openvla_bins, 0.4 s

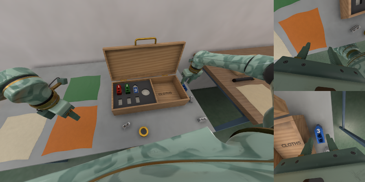R 364 -64 684, -1 58 82, 99 -13 10, 44. L -295 107 406, 0 58 81, 93 30 -21, 60. Base. Head -14 54. Camera 594, 0 -58 -81

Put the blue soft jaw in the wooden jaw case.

128 141 145 126 128 128 101 128 128 128 128 128 128 139 128 128 128 128 128
